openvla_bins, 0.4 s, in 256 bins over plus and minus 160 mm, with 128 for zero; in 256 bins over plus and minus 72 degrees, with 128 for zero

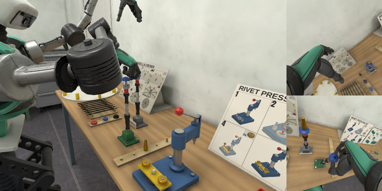R -72 -61 763, -10 90 43, 99 7 8, 21, tips 17 22 106, 17 71 108, 6 45 64, -10 42 57, -22 42 52. L -70 -385 937, 1 95 32, -90 15 -42, 96, tips 15 12 123, 21 -106 124, 4 -106 125, -13 -107 122, -28 -104 102. Base. Camera 468, -1 -95 -32

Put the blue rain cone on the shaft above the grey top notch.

129 135 130 128 128 128 15 129 128 128 128 128 128 128 128 128 128 129 127 128 128 128 128 128 128 128 128 128 255 128 128 128 128 128 128 128 128 128 128 128 128 128 128 128 128 128 128
